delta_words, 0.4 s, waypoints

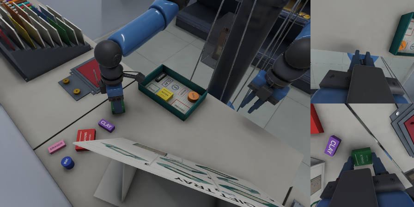R -119 554 420, -1 100 0, -23 0 97, 55. L 338 497 376, -20 98 -2, -72 -13 68, 19. Base. Camera 1384, 3 79 61, 100 -4 0

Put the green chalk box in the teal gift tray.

R right 1 up 35 away 1 cw 1 close 3 B500500500
